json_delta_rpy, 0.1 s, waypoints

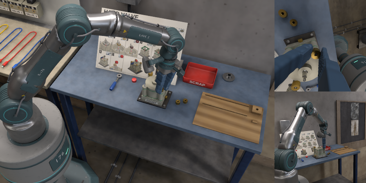R 512 324 110, -10 -17 -98, -51 -83 20, 19. Base. Camera 730 -508 1055, -24 62 -75, 94 35 -1

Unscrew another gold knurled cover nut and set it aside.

{"arm": {"position": {"x": 4.6, "y": -1.5, "z": -1.4}, "rotation": {"roll": -0.3, "pitch": 0.1, "yaw": 33.0}, "grip": 0.00}, "base": {"forward": 0.0, "left": -0.5, "turn_left": 0.0}}
